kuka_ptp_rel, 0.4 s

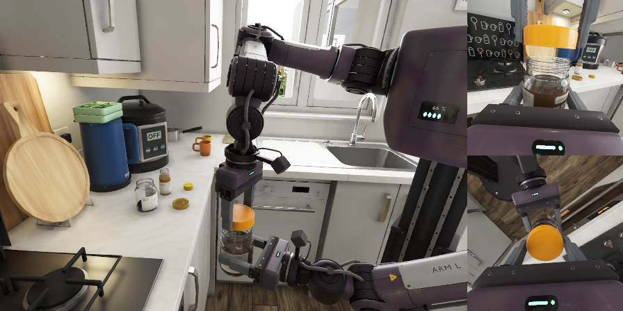R joints 108 53 -119 104 -74 7 -144, 473 -274 174, 0 0 -100, 97 23 0, 72. L joints 48 -5 -115 51 39 10 -111, 476 -284 83, 37 -93 0, -93 -37 0, 75. Torso joints 891. Camera 801 42 477, -65 -68 -34, -73 68 4

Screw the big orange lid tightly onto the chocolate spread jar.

R: PTP_REL {A1 -2.33, A2 -0.30, A3 -0.66, A4 -0.75, A5 2.16, A6 -1.65, A7 -0.30}
R: GRIP(62.5)
L: GRIP(64.8)
